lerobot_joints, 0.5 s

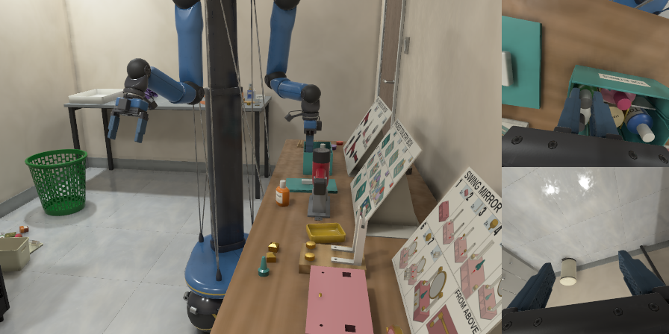R joints 52 -6 123 0 -92 -3, 325 -527 1012, 27 -34 -90, 76 65 -2, 94. L joints -4 -22 114 0 -92 60, 296 202 866, 0 0 -100, -84 55 0, 19. Torso joints 801. Base. Camera 1675 -742 1336, -85 42 -31, 44 90 -1
{"right_j1.pos": 51.9, "right_j2.pos": -5.7, "right_j3.pos": 123.1, "right_j4.pos": 0.2, "right_j5.pos": -91.6, "right_j6.pos": -2.9, "right_grip.pos": 100, "left_j1.pos": -3.8, "left_j2.pos": -22.4, "left_j3.pos": 114.4, "left_j4.pos": -0.3, "left_j5.pos": -91.9, "left_j6.pos": 60.5, "left_grip.pos": 20, "t1.pos": 800.5, "forward.pos": 0.0, "left.pos": 0.0, "turn_left.pos": 0.0}

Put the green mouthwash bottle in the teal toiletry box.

{"right_j1.pos": 51.8, "right_j2.pos": -5.7, "right_j3.pos": 123.0, "right_j4.pos": 0.1, "right_j5.pos": -91.6, "right_j6.pos": -2.9, "right_grip.pos": 100, "left_j1.pos": -3.8, "left_j2.pos": -22.0, "left_j3.pos": 111.4, "left_j4.pos": -0.3, "left_j5.pos": -89.2, "left_j6.pos": 60.5, "left_grip.pos": 31, "t1.pos": 800.5, "forward.pos": 0.1, "left.pos": -0.1, "turn_left.pos": 0.0}
